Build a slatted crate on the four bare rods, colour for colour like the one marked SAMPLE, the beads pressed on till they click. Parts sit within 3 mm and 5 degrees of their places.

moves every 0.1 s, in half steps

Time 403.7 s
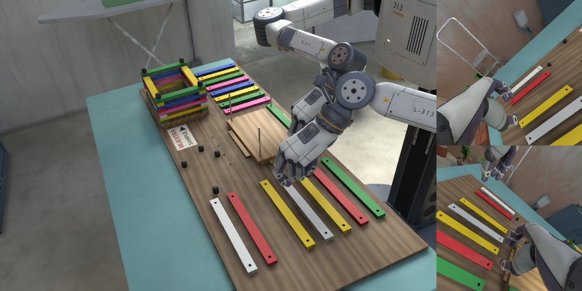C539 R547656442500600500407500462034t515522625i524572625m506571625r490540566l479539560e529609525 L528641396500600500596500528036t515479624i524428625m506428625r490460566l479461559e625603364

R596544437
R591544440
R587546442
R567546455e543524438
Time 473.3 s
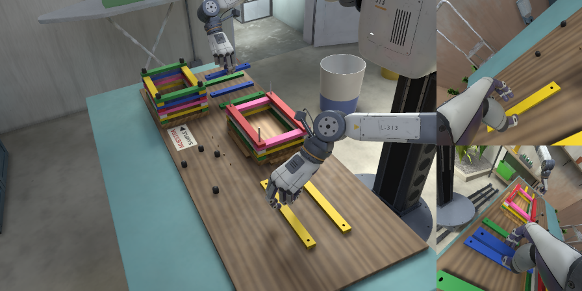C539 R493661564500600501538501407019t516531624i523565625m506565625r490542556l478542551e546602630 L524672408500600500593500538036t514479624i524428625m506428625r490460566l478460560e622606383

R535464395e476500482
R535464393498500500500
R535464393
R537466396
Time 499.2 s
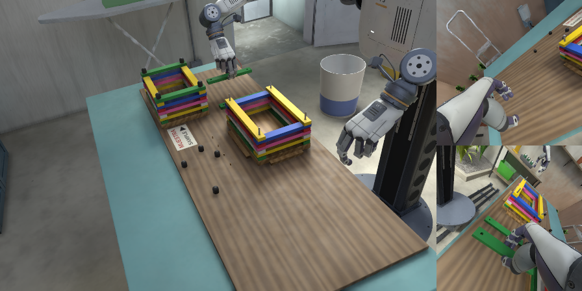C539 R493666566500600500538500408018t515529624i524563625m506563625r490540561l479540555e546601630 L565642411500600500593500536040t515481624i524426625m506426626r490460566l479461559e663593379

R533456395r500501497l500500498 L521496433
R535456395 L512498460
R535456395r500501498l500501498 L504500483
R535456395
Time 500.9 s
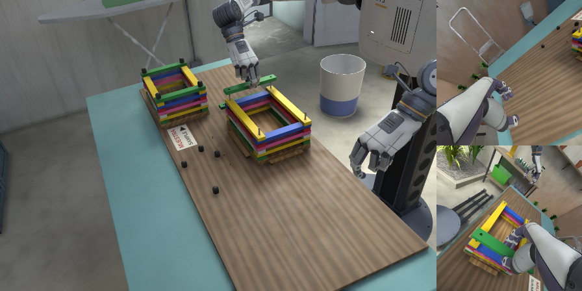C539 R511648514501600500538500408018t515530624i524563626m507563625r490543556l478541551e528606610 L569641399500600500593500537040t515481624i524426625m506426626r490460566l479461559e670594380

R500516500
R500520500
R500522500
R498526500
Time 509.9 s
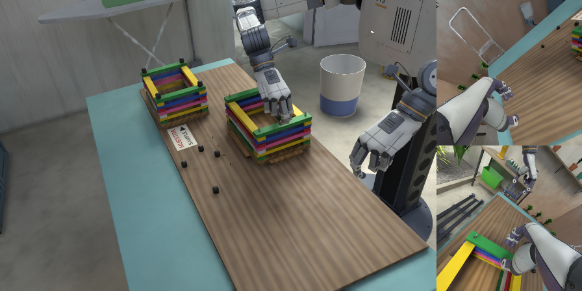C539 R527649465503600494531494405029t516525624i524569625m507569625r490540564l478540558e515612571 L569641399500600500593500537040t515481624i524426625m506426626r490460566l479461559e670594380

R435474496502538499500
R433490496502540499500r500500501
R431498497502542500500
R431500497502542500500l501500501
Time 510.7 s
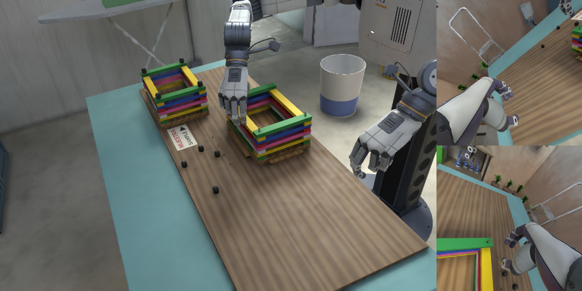C539 R500646463501600496476497403029t515525624i524569625m507569625r490540566l479539560e514607570 L569641399500600500593500537040t515481624i524426625m506426626r490460566l479461559e670594380

R433524496502540500500
R431528495502542500500
R431530495500542500500e499500479
R431532495502542500500e499502471
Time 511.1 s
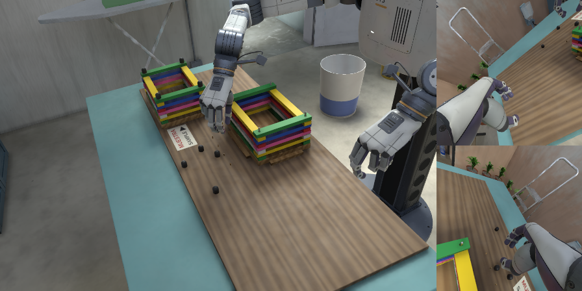C539 R486652462501600497450498414029t515525624i524569625m507569625r490540566l479539560e514608566 L568641399500600500593500537040t515481624i524426625m506426626r490460566l479461559e670594380

R431532495501542502500e500506467
R433532496502542500500e501510463
R433532496502540500500
R431532495502542500500
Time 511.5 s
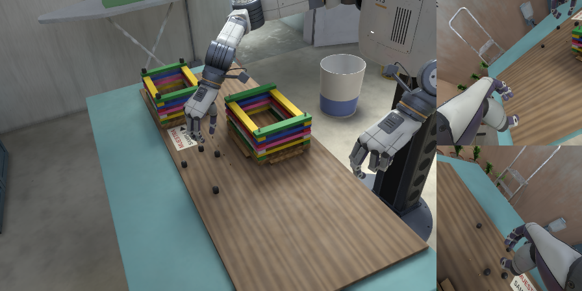C539 R473658462500600498427499431029t515525624i524569625m507569625r490540566l479539560e514609559 L569641399500600500593500537040t515481624i524426625m506426626r490460566l479461559e670594380

R431532495502542500500
R431532495502542500500
R435534496502538500500
R448538495501532502500
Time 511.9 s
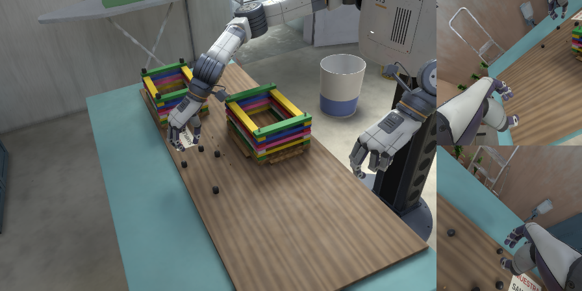C539 R459664461501600499411500454029t515525624i524569625m507569625r490540566l479539560e516611548 L568641399500600500593500537040t515481624i524426625m506426626r490460566l479461559e670594380

R468544498501520502500
R488536499
R498520500500502500500
R498504500
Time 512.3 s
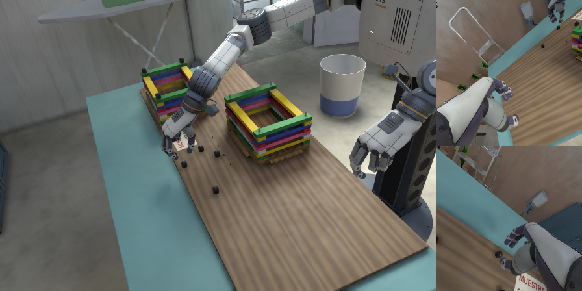C539 R455671460500600500407500462029t515525624i524569625m507569625r490540566l479539560e518614543 L568641399500600500593500537040t515481624i524426625m506426626r490460566l479461559e670594380

hold
R500500500
R502502500
R500510500
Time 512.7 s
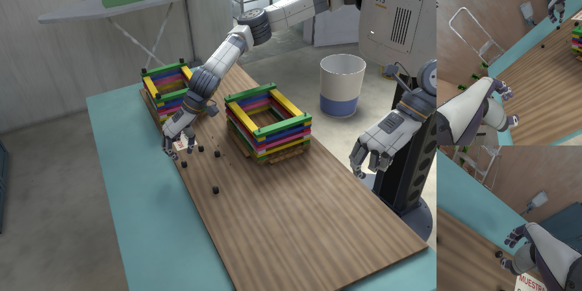C539 R455671460500600500407500462029t515525624i524569625m507569625r490540566l479539560e518614543 L568641399500600500593500537040t515481624i524426625m506426626r490460566l479461559e670594380

R500522500
R500534500
R500540500
R500536500e505508495
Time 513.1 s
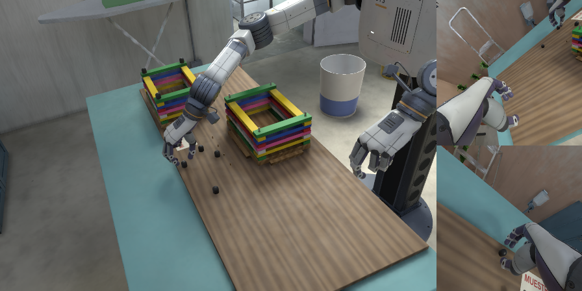C539 R455677460500600500407500462029t515525624i524569625m507569625r490540566l479539560e519617542 L569641399500600500593500537040t515481624i524426625m506426626r490460566l479461559e670594380

R500528500t500504500i500496500m500496500
R500518500
R500510500t499504500i500496500m500496500
Rt499504500i500496500m500496500
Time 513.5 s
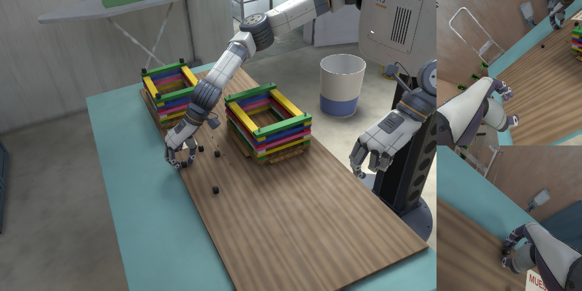C539 R455681460500600500407500462021t515528624i524565625m507565625r490540566l479539560e519618541 L569641399500600500593500537040t515481624i524426625m506426626r490460566l479461559e670594380

Rt500504500i500496500m500496500
Rt500504500
Rt501507498i500497499m500497499r500500499l500500499
Rt500501500i500499500m500499500r499500500l500499500
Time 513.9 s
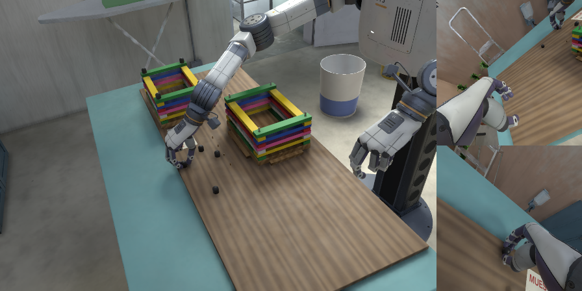C539 R455681460500600500407500462012t515534624i524561625m507561625r490540566l479539559e519618541 L569641399500600500593500537040t515481624i524426625m506426626r490460566l479461559e670594380

R500498500t500507498i499496499m499497499r500500499l500500499
R500488500t501514496i499492498m499493498r500500497l500500497
R502472500t502518493i498491497m499491496l501500497
R516452500t502515495i499492497m500493497r500500497l501500497
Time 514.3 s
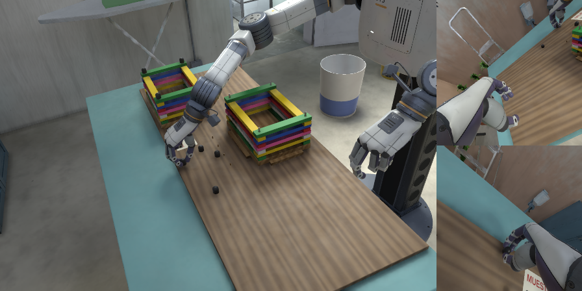C539 R455678460500600500407500462008t515536623i524560625m506559624r490540563l479539557e519617541 L568641399500600500593500537040t515481624i524426625m506426626r490460566l479461559e670594380

R535438499t501511496i499493498m500495498r500500497l501501498
R565434496t501508498i499494499m500496499l500500498
R589438498t501507498i499495499m500497499r500500497l500500498
R604444497t501504499i499496499m500498499r500500497l500500498e489476536
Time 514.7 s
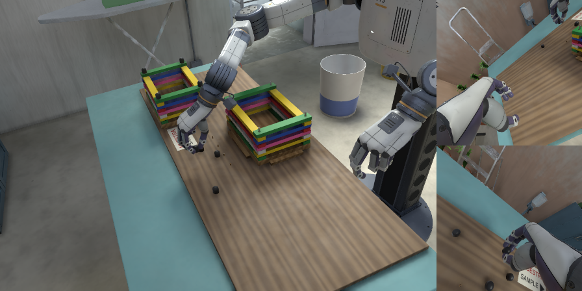C539 R469665460500600500407499462009t515535624i524560626m506559625r490540560l479540554e516613549 L568641399500600500593500537040t515481624i524426625m506426626r490460566l479461559e671594380

R606444496t501503499l500501498
R606444496t500501500i499498499m500499500r500501499
R604446495t500501500m501500500r500502500l500501500
R604444495t500501500r500501502l500500502
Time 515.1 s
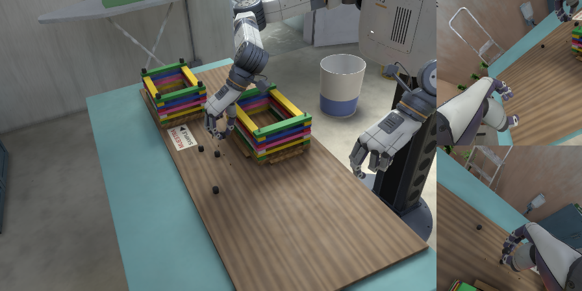C539 R490654459499600499407499463011t515533624i523560625m506559625r490541559l478541553e515609553 L569641399500600500593500537040t515481624i524426625m506426626r490460566l479461559e670594380

R604446495t500501500i500499500m500501500l500499503e497472489
R602446495t500501500r500500503
R594452495t500501500r500500503l501499502
R571474495l501500502
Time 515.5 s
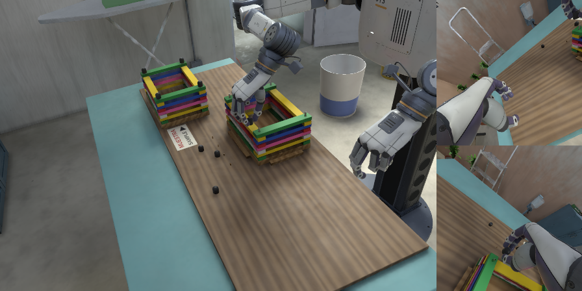C539 R509644459499600499407499462012t515533624i524560625m506560625r490541562l479539556e514604551 L569641399500600500593500537040t515481624i524426625m506426626r490460566l479461559e670594380

R546498497r500500502
R521508499i500500499
Rt501500500l500500501
Rr500499501
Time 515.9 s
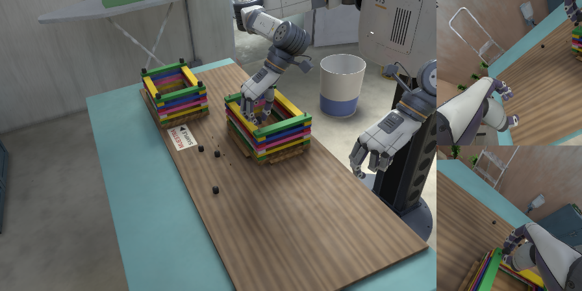C539 R513645459500600500407500462012t515533625i524560625m506560625r490541564l479540557e515605549 L568641399500600500593500537040t515481624i524426625m506426626r490460566l479461559e670594380

Rt501501499i500499500
Rt500504499i500498500m500499500
R500508500t500506499i499497500m500498500r500501498l500500498
R500520500t500508498i499496499m500496499r500500497
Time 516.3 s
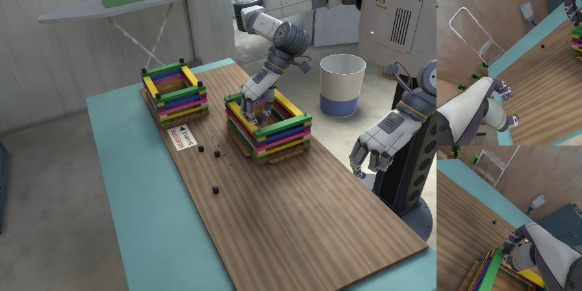C539 R513646459500600500407500462011t515534624i524560625m506560625r490541563l479540557e515605549 L569641399500600500593500537040t515481624i524426625m506426626r490460566l479461559e670594380

R500526502t501506498l501500498
R500522500t501504499m500497499r500500497l501501498
R500518500t501503499i500498499m500498499l500501498
R500516500t500502500i500498500r499501499
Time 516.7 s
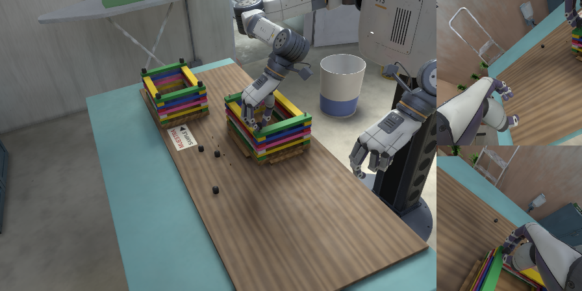C539 R513650459500600500407500462010t515534624i524560625m506559625r491541560l479541554e515607549 L568641399500600500593500537040t515481624i524426625m506426626r490460566l479461559e670594380

R500514500t500501500i500499500m500499500l500499500
R500510500i499500500m500500501r500500501l500499501
R500500500t500499500i500502500m500502500
R500484500t500496500i500504500m500504500l501500501
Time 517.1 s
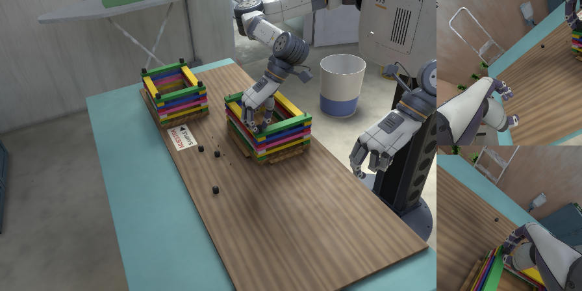C539 R513651459500600500407500462013t515533625i524561625m506560625r490541561l478540555e515609549 L568641399500600500593500537040t515481624i524426625m506426626r490460566l479461559e670594380

R491474496i500504500
R474474489m500504500r500500501e499480496
R470484486r500500502l500500502e500484494
R482496491t500499500i500501500r500499503
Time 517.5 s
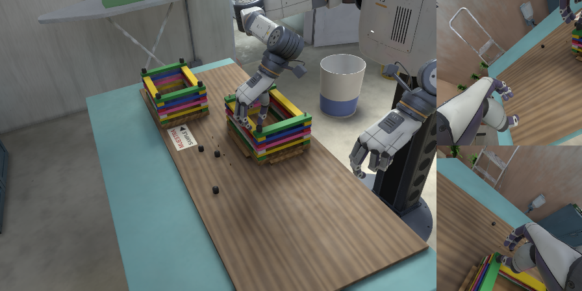C539 R509647457500600500407500462020t515529624i524564625m506565625r490541562l479540556e515605548 L568641399500600500593500537040t515481624i524426625m506426626r490460566l479461559e670593380

R494512499r500499503
R500520502r500500502l500500502
R500528502r500500502
R498534501
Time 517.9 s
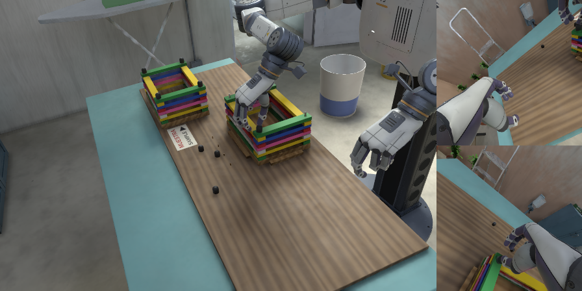C539 R509648457500600499407500462021t514529624i524565625m506565625r491540565l479540559e515606548 L569641399500600500593500537040t515481624i524426625m506426626r490460566l479461559e670594380

R496534501
Rt501499500
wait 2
Rt502499501
Rt502499502
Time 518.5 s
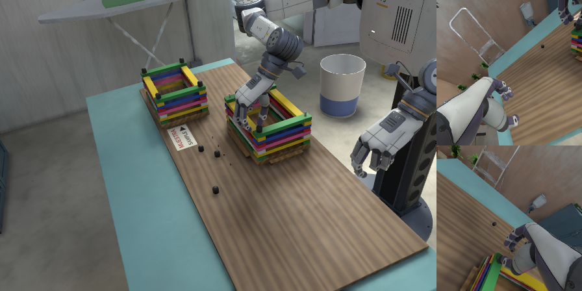C539 R509648456501600499407500462021t514529623i524565625m506565625r491540566l479540559e515606548 L569641399500600500593500537040t515481624i524426625m506426626r490460566l479461559e670594380

R496522501
R496504501
R505498505
R524498510
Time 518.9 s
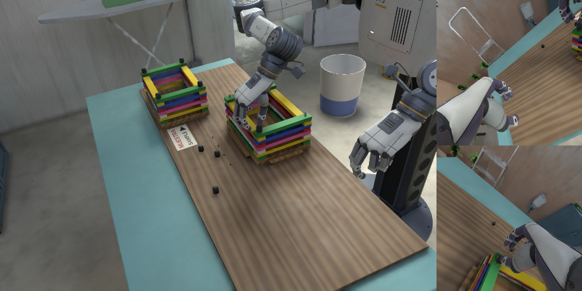C539 R509647457501600500407501462021t515529625i524565625m506565625r491540566l479540559e515606548 L568641399500600500593500537040t515481624i524426625m506426626r490460566l479461559e670594380

R532506512
R522518510l500499501
R505526503t499500499e501508502
R498528500e501508502
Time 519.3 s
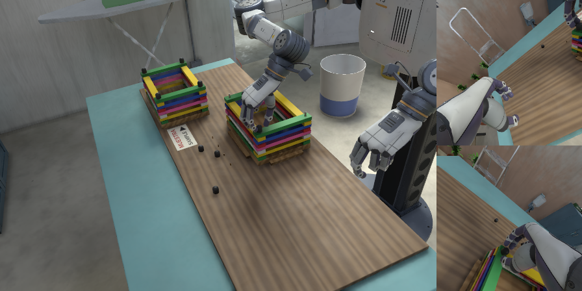C539 R513651459500600500407500462022t516528625i524565625m506565625r491540566l479539560e515608549 L569641399500600500593500537040t515481624i524426625m506426626r490460566l479461559e670594380

R498518500t499507499i500495500m500495500e500502500
Rt500505500
Ri500495500m500495500
R500498500t500503499m500498499
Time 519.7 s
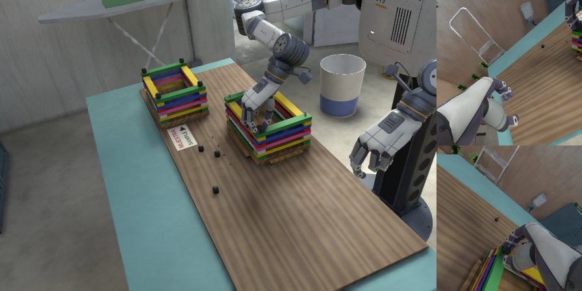C539 R513652459500600500407500462013t515533624i524561626m506560626r491540566l479539560e515608549 L569641399500600500593500537040t515481624i524426625m506426626r490460566l479461559e670594380

Rt501508497i499496498m500496498r499501498l500501498
Rt501510497i499495498m500495498r500500497l501500497
R500498500t501510497i499495498l501500497
R500496500t501511497i499495499r500500497l501501497
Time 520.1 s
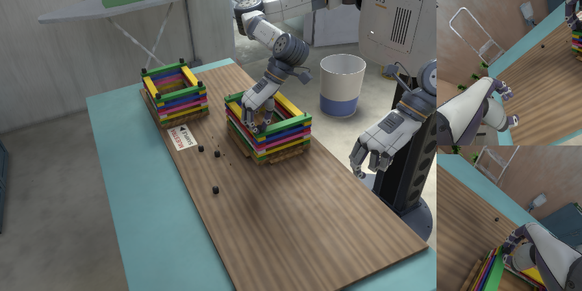C539 R513652459500600500407500462009t516534624i524560625m506559625r491540563l479539557e515608549 L569641399500600500593500537040t515481624i524426625m506426626r490460566l479461559e670594380

R500494500t501512496i499494498m500496498r500500497l500500498
Rt501513496i499493498m500495498l500500498
Rt501514496m500494498r500501497l500501498
Rt501515495i499492497m500494497l500501498
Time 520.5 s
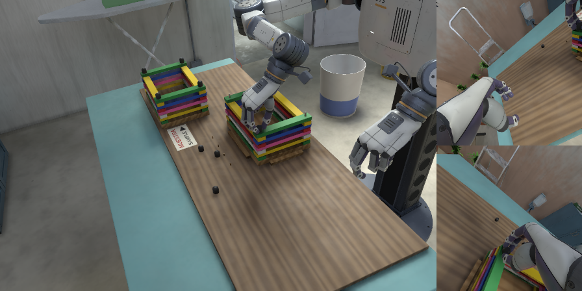C539 R513652459500600500407500462009t516535624i524559625m506558625r490540560l479540554e515608549 L568641399500600500593500537040t515481624i524426625m506426626r490460566l479461559e670594380

Rt501516494m500493497
Rt501513496i499493498m500494498
R500498498t500504499i499498500m500498500
R500496498t500499500i500502500m500501500r500500501l500500501
R500482500t500497500i500504500m500504500
R497464497t500496500i500506500m500506500
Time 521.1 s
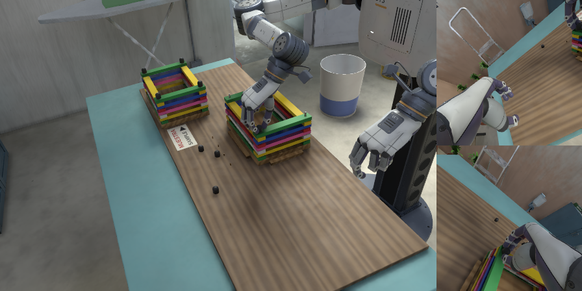C539 R513651458500600500407500462013t515532624i524561625m507560625r490541559l478540554e515607549 L568641399500600500593500537040t515481624i524426625m506426626r490460566l479461559e670594380

R480452483t500492499i500509500m500510499r500500502l500499502
R459458465t500493500i500506500m500507500r500499504l501499504
R438492449r500499505
R430532443l500500503
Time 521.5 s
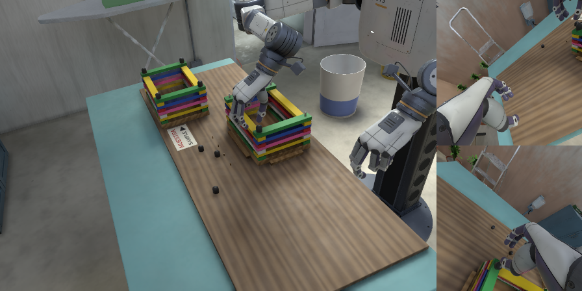C539 R506644453500600500407500462028t515525624i524568625m507569625r491540563l479539557e515604544 L569641399500600500593500537040t515481624i524426625m506426626r490460566l479461559e670594380

R426558440l500500502e514516452
R426566440r500500501
R428566443
R430568443
